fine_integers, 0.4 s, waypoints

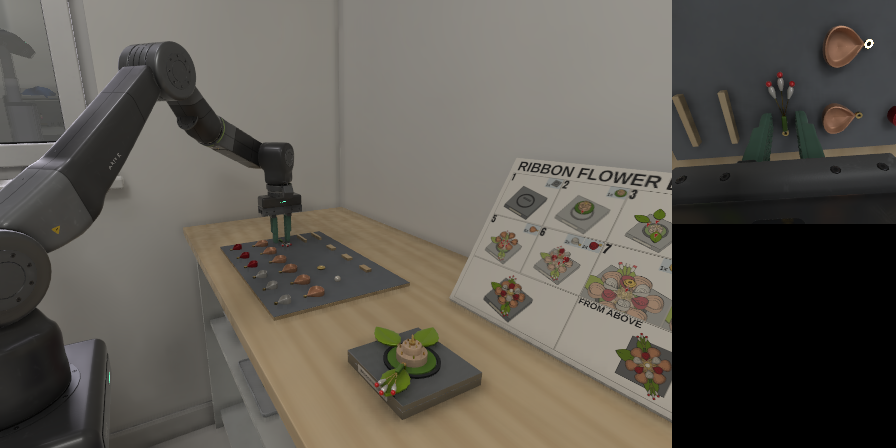R 597 388 22, 0 0 -100, -100 0 0, 24. Base. Camera 247 -601 346, 45 85 -27, 88 -47 -1
59708,38791,2175,22172,-22232,-58,2387,0,0,0

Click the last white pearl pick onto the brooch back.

59701,38782,2275,22184,-22243,-57,0,-5,-15,-1
